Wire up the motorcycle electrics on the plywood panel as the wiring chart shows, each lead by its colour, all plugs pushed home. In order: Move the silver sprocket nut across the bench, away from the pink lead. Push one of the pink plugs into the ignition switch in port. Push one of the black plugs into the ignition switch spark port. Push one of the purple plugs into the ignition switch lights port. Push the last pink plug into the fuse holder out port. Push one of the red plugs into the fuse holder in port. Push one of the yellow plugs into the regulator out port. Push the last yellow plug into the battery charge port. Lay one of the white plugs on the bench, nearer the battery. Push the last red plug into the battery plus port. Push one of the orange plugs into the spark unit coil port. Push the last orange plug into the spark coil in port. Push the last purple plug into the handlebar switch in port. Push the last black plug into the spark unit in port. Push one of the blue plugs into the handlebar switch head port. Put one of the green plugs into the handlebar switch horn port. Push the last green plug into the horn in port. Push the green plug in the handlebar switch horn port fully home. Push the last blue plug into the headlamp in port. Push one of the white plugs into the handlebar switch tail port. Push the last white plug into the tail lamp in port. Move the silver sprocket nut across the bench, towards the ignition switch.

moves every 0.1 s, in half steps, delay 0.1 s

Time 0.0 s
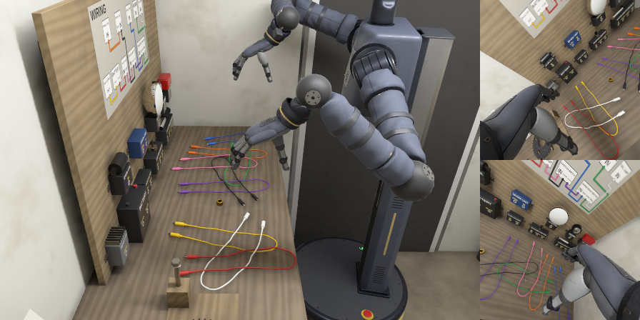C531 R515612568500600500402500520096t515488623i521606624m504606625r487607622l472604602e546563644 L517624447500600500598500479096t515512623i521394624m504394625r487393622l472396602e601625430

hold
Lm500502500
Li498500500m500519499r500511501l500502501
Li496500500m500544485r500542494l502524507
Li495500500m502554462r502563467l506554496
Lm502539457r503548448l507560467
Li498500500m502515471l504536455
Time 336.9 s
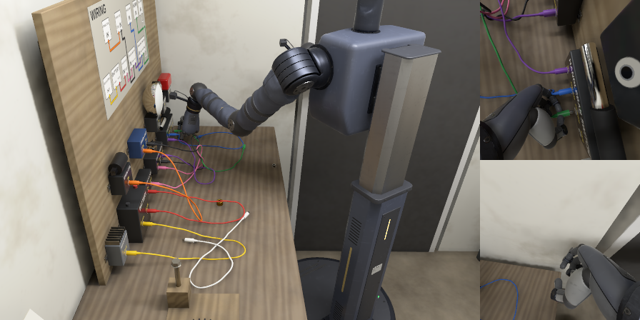C531 R545646639447584494517518597011t517528607i517566608m506543574r490541566l479539559e642616639 L439691623450565558489429570001t517465607i520445609m507455562r489457556l478458551e506645550

L492498499t501493497i500508496
L495496498t501491496i501509495
L493494497t501490495i501510494
L493492497t502489494i502511493
L493492497t502488494i503512493
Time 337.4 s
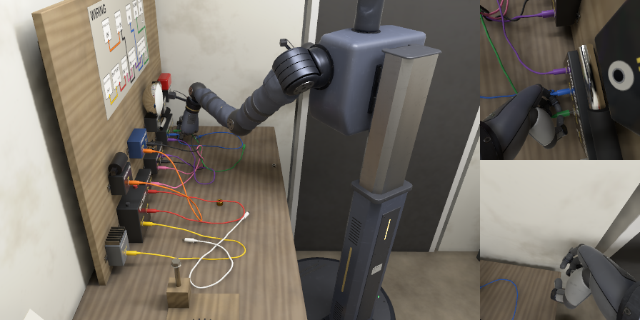C531 R545646639447584494517518597011t517528607i517566608m506543574r490541566l479539559e642616639 L438690623450565557488429570001t517465607i518444609m507455562r489457556l478458551e505645550

Lt502487493i503513492
hold
hold
hold
hold
L498496499
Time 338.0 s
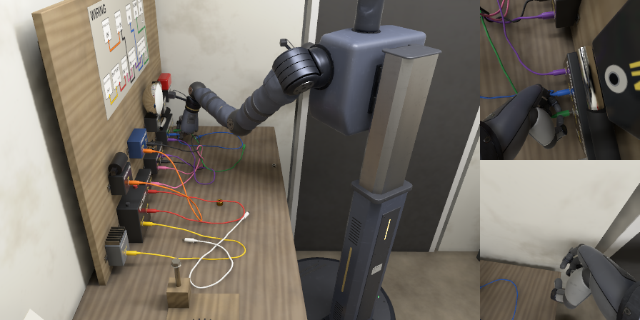C531 R545646639447584494517518597011t517528607i517566608m506543574r490541566l479539559e642616639 L438690623450565557488429570001t517465607i518444609m507455562r489457556l478458551e505645550

L505496498
L512496499
L518498499
L522498499
L522500499t501490495i502510494
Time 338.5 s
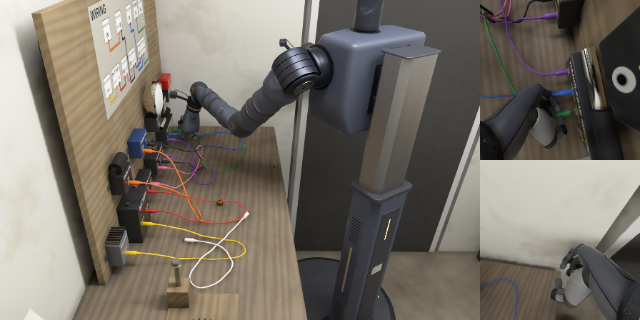C531 R544646639447584494517518597011t517528607i517566608m506543574r490541566l479539559e642616639 L441689622450565558489429570001t517465607i518445609m507455562r489457556l478458551e508647549

L513500501t501493497i501507496
hold
hold
hold
hold
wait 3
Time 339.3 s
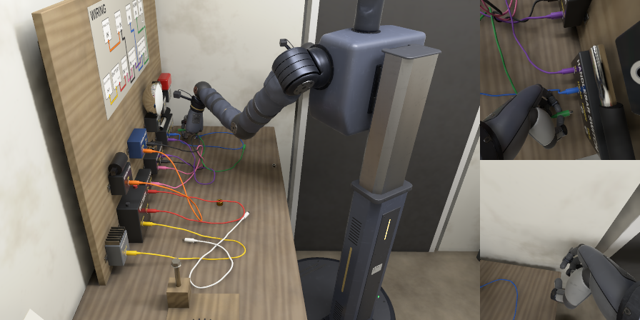C531 R544646639447584494517518597011t517528607i517566608m506543574r490541566l479539559e642616639 L443689622450565558489429570001t517465607i518445609m507455562r489457556l478458551e508648549

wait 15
L495498498501500503500
L490494498500502504500
L488492497499502506500
L487492499499500506500
L487496499500500504500
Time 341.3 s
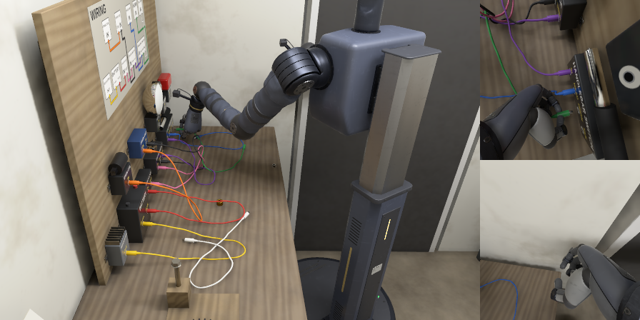C531 R544646639447584494517518597011t517528607i517566608m506543574r490541566l479539559e642616639 L441688622448563558492429570001t517465607i518445609m507455562r489457556l478458551e508648548

L487498499
L490500498
L491500500t502492496i502508495
L491500500t502491495i502509494
L489500500t501490495i502511494
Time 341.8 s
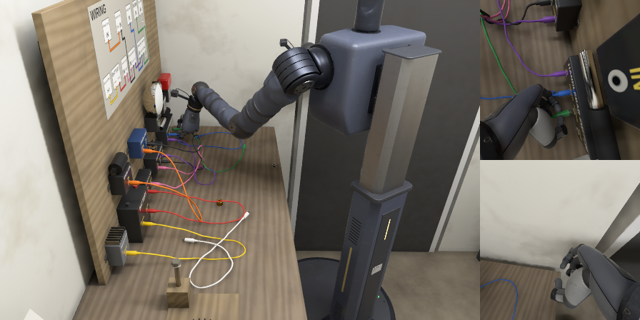C531 R545646639447584494517518597011t517528607i517566608m506543574r490541566l479539559e642616639 L439688622448563558492429570001t517465607i519444609m507455562r489457556l478458551e507647548

L491502500t501488494i502512493
L490504502t502487493i503513492
L490504502
L490504502
hold
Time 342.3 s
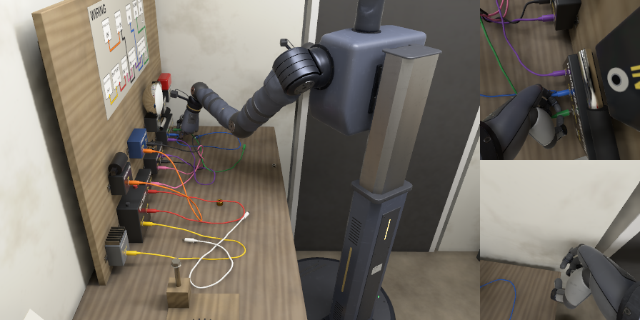C531 R545646639447584494517518597011t517528607i517566608m506543574r490541566l479539559e642616639 L438689622448563558492429570001t517465607i518444609m507455562r489457556l478458551e506647549

hold
hold
hold
hold
L498500499
L504500500
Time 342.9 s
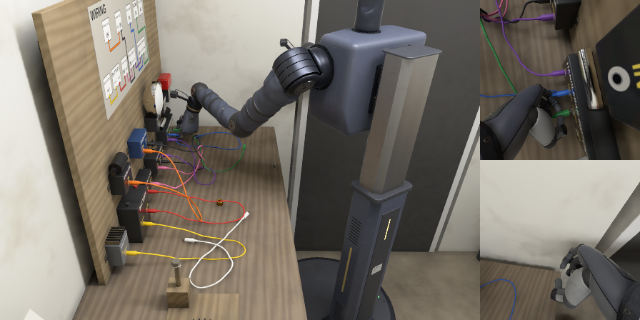C531 R545646639447584494517518597011t517528607i517566608m506543574r490541566l479539559e642616639 L438689622447563557492429570001t517465607i518444609m507455562r489457556l478458551e506647549

L511500500
L517500501
L520500500
L521500498t501491495i502510494
L513500499t501494497i501507496
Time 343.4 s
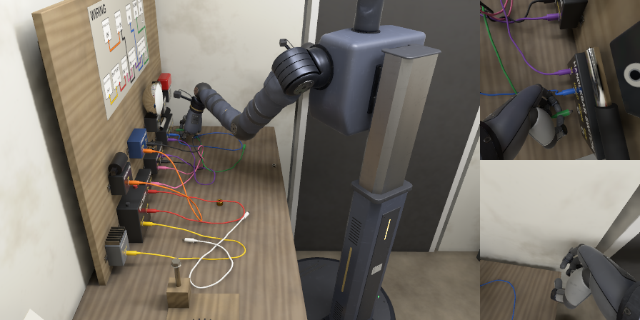C531 R544646639447584494517518597011t517528607i517566608m506543574r490541566l479539559e642616639 L443689622448563558493429570001t517465607i518444609m507455562r489457556l478458551e509649547

hold
hold
hold
hold
hold
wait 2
